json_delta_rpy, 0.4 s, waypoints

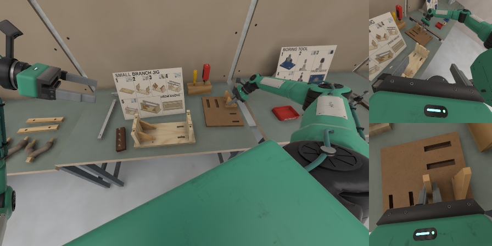R 585 -610 59, 23 53 -82, 91 -41 0, 11. L 512 79 447, -8 -85 -52, -98 -4 21, 110. Base. Camera 123 -34 677, 55 -27 -79, -43 -90 0

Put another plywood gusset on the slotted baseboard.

{"right": {"position": {"x": 20.7, "y": 41.0, "z": 49.9}, "rotation": {"roll": -1.6, "pitch": -1.1, "yaw": 16.9}, "grip": 0.00}, "left": {"position": {"x": -0.3, "y": 0.0, "z": 0.2}, "rotation": {"roll": -0.1, "pitch": 0.0, "yaw": 0.0}}, "base": {"forward": -0.1, "left": 0.0, "turn_left": 0.0}}
